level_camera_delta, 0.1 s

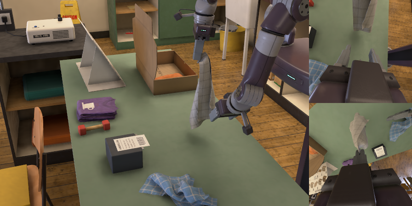R 148 476 1263, -12 99 -2, -1 -2 -100, 2. L 224 640 1118, -20 71 67, 97 4 25, 57. Base. Camera 815, 0 47 89, 100 1 0

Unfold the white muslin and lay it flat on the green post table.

R497499500501488501502 L501500503 B500500500
